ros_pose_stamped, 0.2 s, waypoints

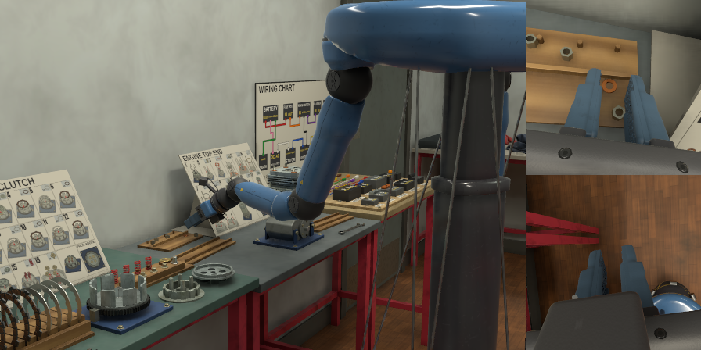R 365 -390 924, 44 -26 -86, -74 -65 -18, 17. L 691 432 836, 67 48 -57, 58 -81 0, 25. Base. Camera -1344 1064 1349, 90 -39 -17, -40 -92 0
right_pose: {position: {x: 0.3646, y: -0.3899, z: 0.9235}, orientation: {x: 0.868, y: -0.419, z: 0.266, w: 0.024}}
right_gripper: {position: 0.0175}
left_pose: {position: {x: 0.6908, y: 0.4315, z: 0.8364}, orientation: {x: -0.844, y: -0.270, z: -0.441, w: 0.142}}
left_gripper: {position: 0.0250}
base: {forward: 0.0000, left: 0.0000, turn_left: 0.000}

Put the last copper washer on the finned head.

left_pose: {position: {x: 0.6937, y: 0.4341, z: 0.8330}, orientation: {x: -0.844, y: -0.272, z: -0.441, w: 0.141}}
base: {forward: 0.0001, left: 0.0000, turn_left: 0.000}
